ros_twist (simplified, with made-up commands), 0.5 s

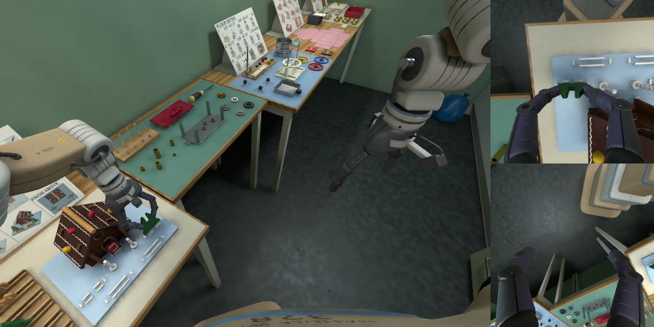R 295 -331 311, 0 0 -100, -11 99 0, 123, tips 0 -70 146, 0 70 147. L 452 188 77, -19 -18 -97, -69 72 0, 30, tips 0 23 145, 0 -23 146. Base. Camera 92 -22 672, 63 -17 -76, -26 -97 0

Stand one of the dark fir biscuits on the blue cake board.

right_twist: {linear: {x: 0.000, y: 0.000, z: 0.000}, angular: {x: 0.00, y: 0.00, z: 0.00}}
right_gripper: {position: 0.123}
right_thumb: {thumb_x: 0.000, thumb_y: 0.000, thumb_z: 0.000}
right_index: {index_x: 0.000, index_y: 0.000, index_z: 0.000}
left_twist: {linear: {x: 0.000, y: 0.000, z: -0.020}, angular: {x: -0.01, y: -0.01, z: 0.01}}
left_gripper: {position: 0.015}
left_thumb: {thumb_x: 0.000, thumb_y: 0.000, thumb_z: 0.000}
left_index: {index_x: 0.000, index_y: 0.000, index_z: 0.000}
cmd_vel: {linear: {x: 0.000, y: 0.000}, angular: {z: 0.000}}
